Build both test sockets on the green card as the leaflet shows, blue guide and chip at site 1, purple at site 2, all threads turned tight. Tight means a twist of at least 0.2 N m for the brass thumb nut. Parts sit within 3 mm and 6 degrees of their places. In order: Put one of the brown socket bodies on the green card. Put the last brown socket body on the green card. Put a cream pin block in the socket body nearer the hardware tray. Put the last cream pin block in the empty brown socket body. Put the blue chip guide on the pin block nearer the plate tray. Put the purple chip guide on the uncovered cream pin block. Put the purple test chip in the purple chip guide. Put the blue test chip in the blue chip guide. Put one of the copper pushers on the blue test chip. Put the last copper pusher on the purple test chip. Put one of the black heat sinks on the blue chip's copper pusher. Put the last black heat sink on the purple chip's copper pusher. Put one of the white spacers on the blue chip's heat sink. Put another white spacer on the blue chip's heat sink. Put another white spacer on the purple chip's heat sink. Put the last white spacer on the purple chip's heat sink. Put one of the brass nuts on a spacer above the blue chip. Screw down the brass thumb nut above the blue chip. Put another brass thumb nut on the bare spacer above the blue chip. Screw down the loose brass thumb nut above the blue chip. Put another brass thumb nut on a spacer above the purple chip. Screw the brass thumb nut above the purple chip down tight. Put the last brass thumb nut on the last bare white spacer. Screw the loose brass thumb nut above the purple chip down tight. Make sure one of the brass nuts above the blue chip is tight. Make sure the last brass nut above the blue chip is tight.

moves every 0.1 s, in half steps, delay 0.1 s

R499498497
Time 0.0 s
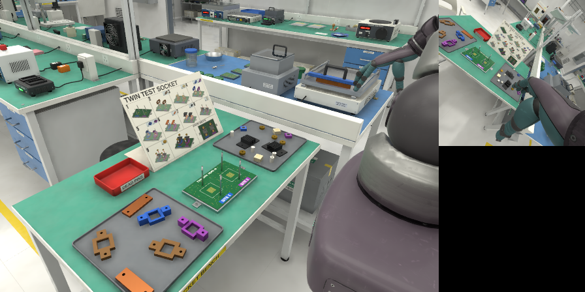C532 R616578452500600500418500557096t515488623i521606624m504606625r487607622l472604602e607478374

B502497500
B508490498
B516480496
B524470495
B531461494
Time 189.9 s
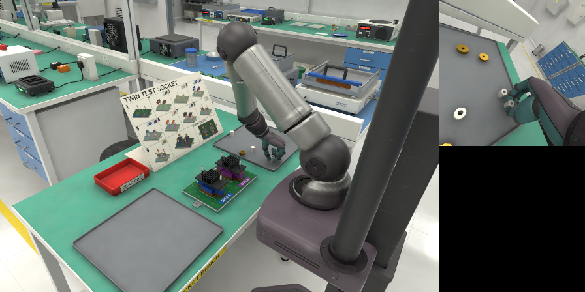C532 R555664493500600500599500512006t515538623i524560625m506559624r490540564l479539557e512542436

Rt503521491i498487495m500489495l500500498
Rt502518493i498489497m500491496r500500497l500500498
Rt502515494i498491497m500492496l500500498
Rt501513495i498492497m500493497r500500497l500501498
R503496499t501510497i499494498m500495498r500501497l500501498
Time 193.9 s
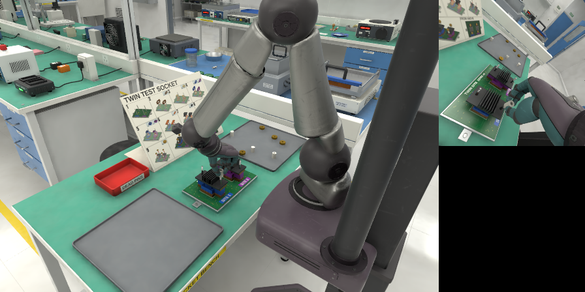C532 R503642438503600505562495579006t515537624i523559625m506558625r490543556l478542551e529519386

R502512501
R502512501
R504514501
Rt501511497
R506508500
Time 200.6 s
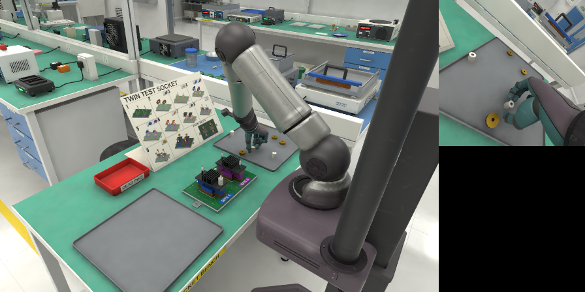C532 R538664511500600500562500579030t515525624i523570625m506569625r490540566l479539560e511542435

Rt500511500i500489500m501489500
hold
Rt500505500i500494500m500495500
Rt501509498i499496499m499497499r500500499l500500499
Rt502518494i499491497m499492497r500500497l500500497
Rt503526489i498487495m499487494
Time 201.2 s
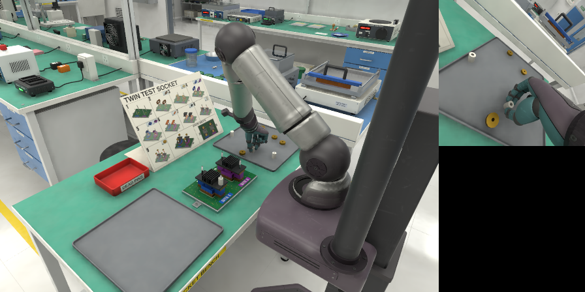C532 R538664511500600500562500579011t515534624i523560625m506561625r490540566l479539560e511542435

Rt502519493i498488496m500491496r500500497
Rt502517493r500500497l501501498
Rt502515494i498490496l501501498
Rt502514495i499491497m500493497r500500497l501501498
Rt501512496i499492497m500494498l500500498
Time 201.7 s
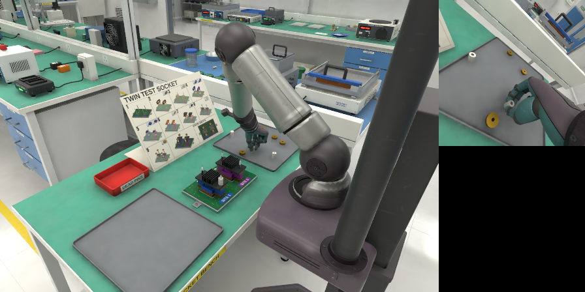C532 R538664511500600500562500579006t515538623i523559625m506558624r490540561l479540556e511542435

Rt501512496r500501497l500500498
R500496500t501508497i499494498m500496498l500500498
R500478500i499495498r500501498l500501498
R501454498t501507498m500497499r500501498
R496426492l500501498e551438471
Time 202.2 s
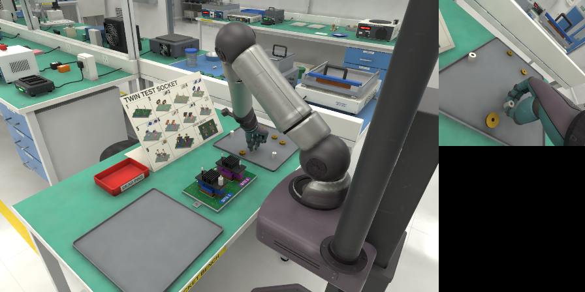C532 R537663511500600500562500579007t515537623i524558625m506558624r490541558l479541552e511542435

R488408481t501509497m499496498r499501499
R468406459r499501499
R450412438501500498500
R435424420t502511496i498494498m500496498
R428432411t502513496i498493498m500494498
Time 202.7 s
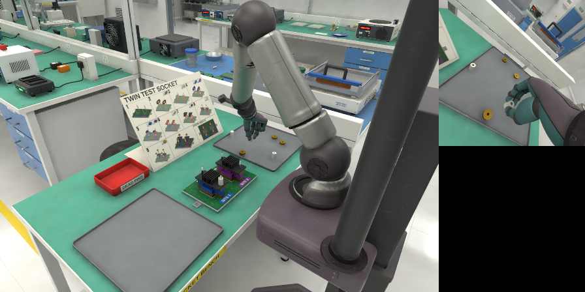C532 R533647506500600501562499579007t515537623i524559625m506558624r490543556l478542551e521528424

R425444406501500498500t502515494i498491497m500493497
R422456402
R421474400503500499500t502515495
R417488399t502514495e510490446
R415502398
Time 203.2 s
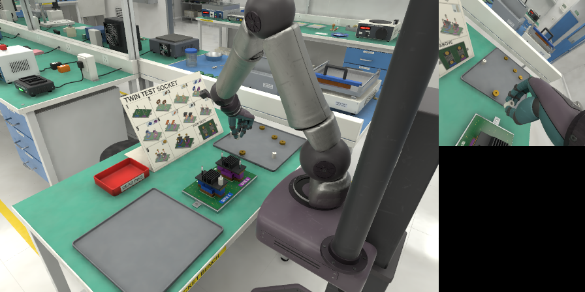C532 R518636487501600502562498579006t515538623i524559625m506558624r490543556l478542551e526520406

R415508398
R416510396501500498500t501513496i498492498m500494498
R418510397
R422510402t501512496m500495498
R428510411500500500500t501511496i499493497
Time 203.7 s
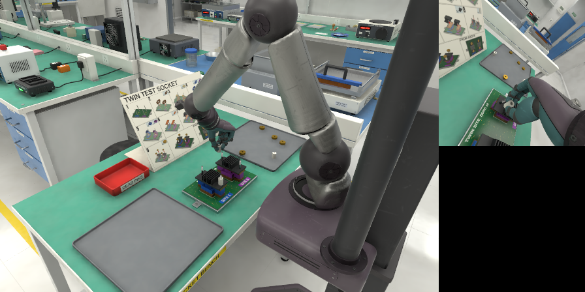C532 R500637466502600503562496578006t515537624i523559626m506558625r490543556l478542551e524521397

R443508427500500500500t501509497i499494498m500496498
R456506444t501508497i499495498
R476504466m500497498
Rt501508498
R498500495t501505498i499496498m500498499
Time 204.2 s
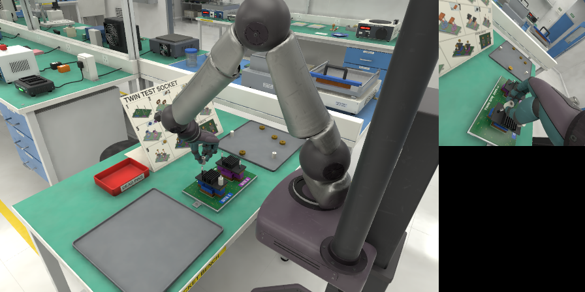C532 R488639451503600504562495578007t515536624i523559625m506558625r490543556l478542551e520523391

Rt501507498i499495498
hold
Rt501509498m500497499
Rt501510497m500496499
Ri499494498
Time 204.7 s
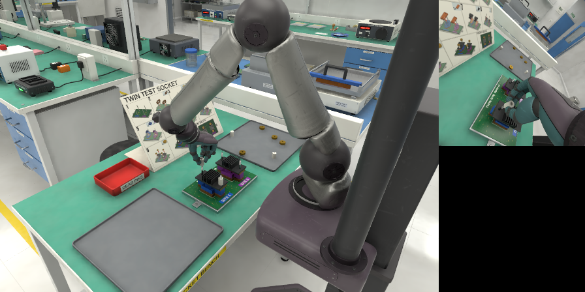C532 R487639450503600504562495579007t515536624i523559625m506558624r490543556l478542551e520523391

R503498503m500496498
Rt501509497
Rt501508497i499495498
R504498501m500497499
Ri499495499
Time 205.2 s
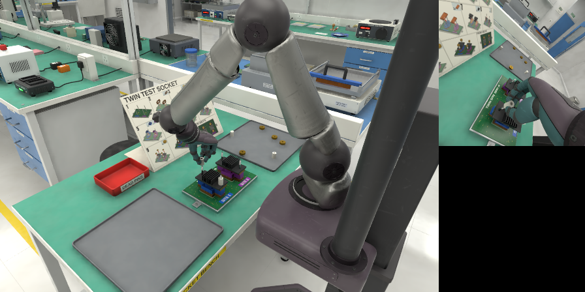C532 R487639451503600504562496579007t515537624i524559625m506558624r490543556l478542551e520523391

hold
Rt501510497i499494498m500496498
R504502499t501509497
R502506501497500497500
R502508501
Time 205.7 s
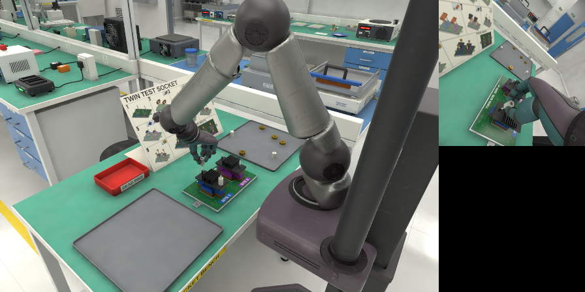C532 R487639451503600504562496579007t515537623i524559625m506558624r490543556l478542551e520523391

R502510501
R504512501
R504512499
R504512501
R502510501
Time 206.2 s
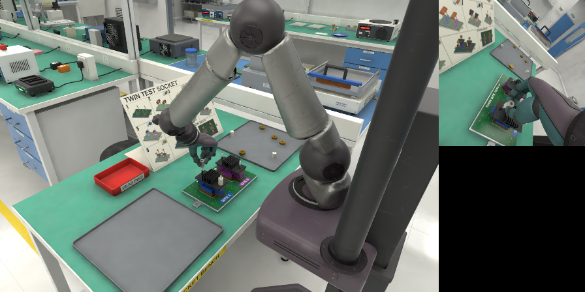C532 R488641451504600502562496579007t515537623i524558625m506558624r490543556l478542551e518524391

R502512501
R503512499
R503512499
R503512499
R502510501
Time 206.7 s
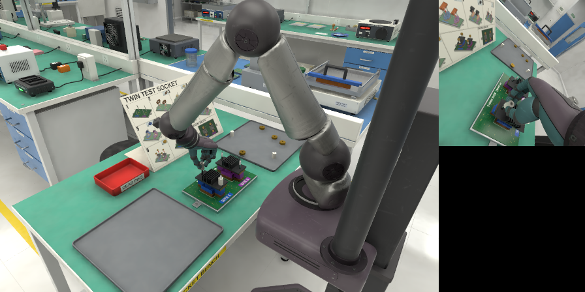C532 R487644451504600502562496579007t515537623i524558625m506558624r490543556l478542551e516526391

R504506501
hold
R504500501
R502500501
R500500500
R500502500
R503502499
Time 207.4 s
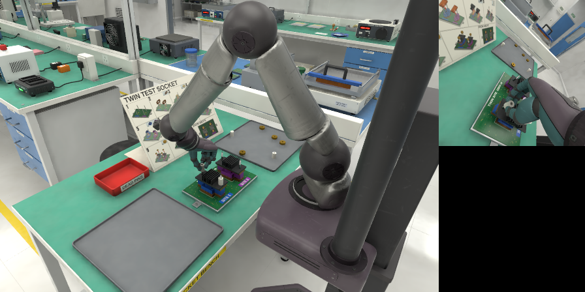C532 R487645451504600502562496579007t515537623i524558625m506558624r490543556l478542551e515526391

R504504499
R504506499
R504510501
R502514501
R502514501
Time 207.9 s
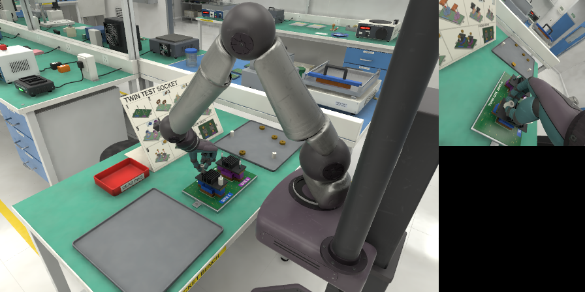C532 R487647451504600502562496579007t515537623i524558625m506558624r490543556l478542551e514527391

R502514501
R502512501
hold
hold
hold
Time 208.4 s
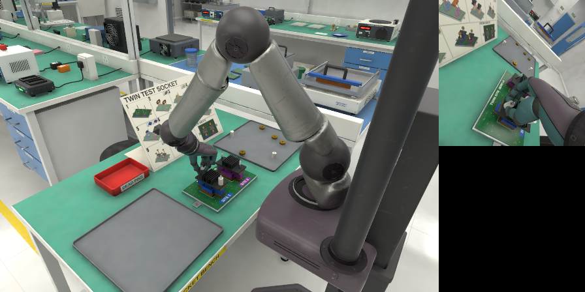C532 R487649451504600502562496579007t515537623i524558625m506558624r490543556l478542551e512529391

R503498499t501507498i499495499m500497499
R503496499t500502500i500498500m500499500
Rt500499500i500501500m500501500
R504492501t500497500i500503500m500503500
R504472501t500495500i500505500m500505500
R506446502t500490500i500510500m500510500r500500503l500498504
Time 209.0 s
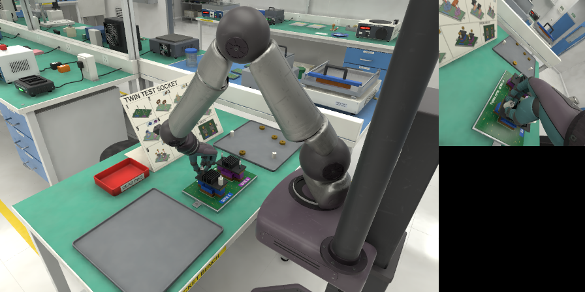C532 R487649451504600502562496579010t515535624i524560625m506560625r490543556l478542551e512529391

R518424510i500508500r500499504l500499503
R534416523499500502500r500498507l501498506
R562438541r500499504l501499503
R584466557m500500501r500500504l500500502
R601490568499500502500r500500502l500500502
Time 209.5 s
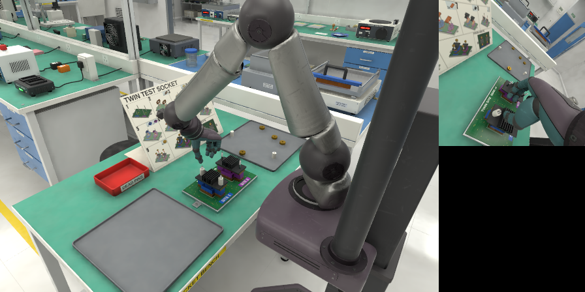C532 R493635455503600502562496579029t515525624i524569625m506569625r490541562l479539556e526520393

R606500572r500500502l501499502
R608504572499500502500r500500502l501499503
R608504572
R606504572r500499501
R606506572499500502500e517494536
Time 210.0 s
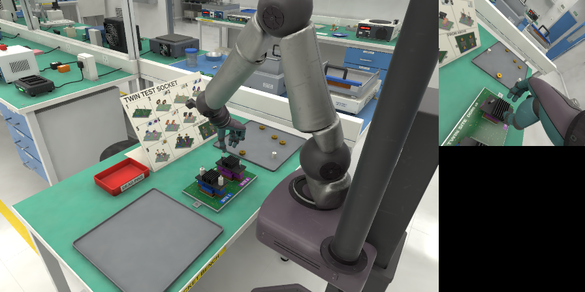C532 R512635468502600501562498579030t515525624i524569625m506569626r490541565l479539559e531518397

R606514572e504500542
R604524571e490508547
R601536568
R597548566
R596554564499502502500
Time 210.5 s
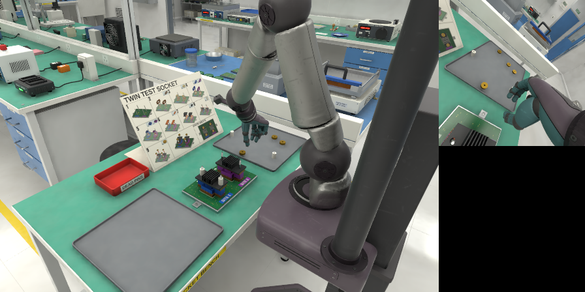C532 R533639483501600500561499579030t515525624i524569625m506569626r490540566l479539560e531518406

R594558563
R589558559
R582554555501500503500
R567544545
R553534536
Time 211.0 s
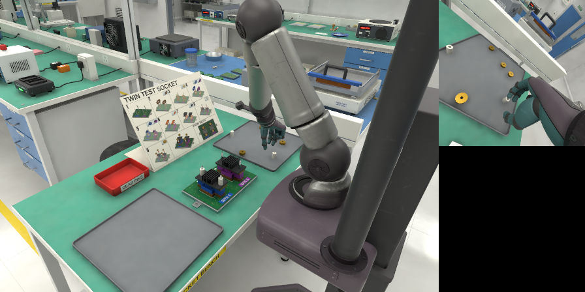C532 R552651495501600500562500578030t515525624i524569625m506569626r490540566l479539560e522527423

R535520521
hold
hold
hold
hold
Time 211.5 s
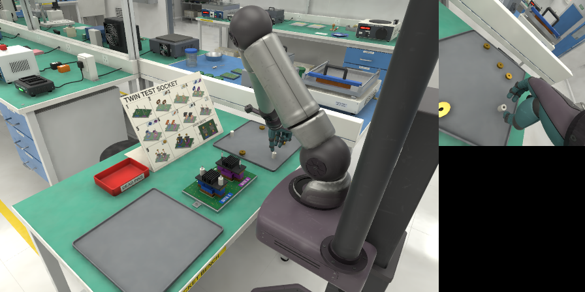C532 R559655500500600500562500579030t515525624i524569625m506569626r490540566l479539560e519533431

hold
hold
R501500498
R499500497
hold
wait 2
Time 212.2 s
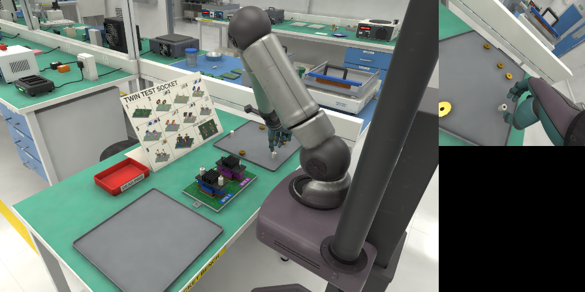C532 R558655500500600500562500579030t515525624i524569625m506569626r490540566l479539560e519533430

R503514499
R503528499
R503540499
R500540500
R500534500
R503526499
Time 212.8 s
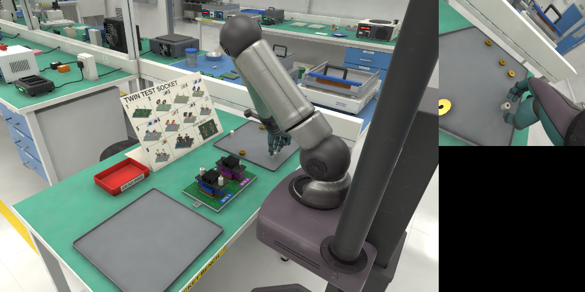C532 R558661500500600500562500579030t515525624i524569625m506569626r490540566l479539560e511540434

R503516499
hold
hold
hold
Rt500504501i500494500m500493500
Rt500510501i500488500m500488500
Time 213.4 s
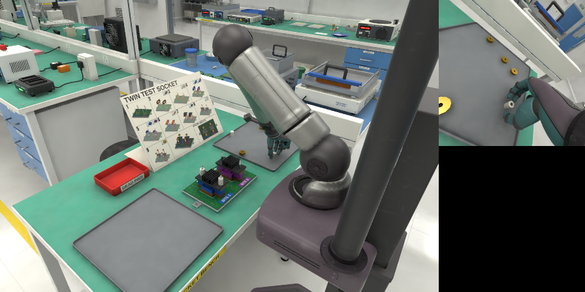C532 R558664500500600500562500579029t515525624i524569625m506569626r490540566l479539560e509543435

Rt500511500m500494499
Rt500505500i499494500m500494500
Rt500502499m500498499
Rt501507497i499496498m500495498r500500499l500501499
Rt502512496i499495498m500495497r500500497l501500497
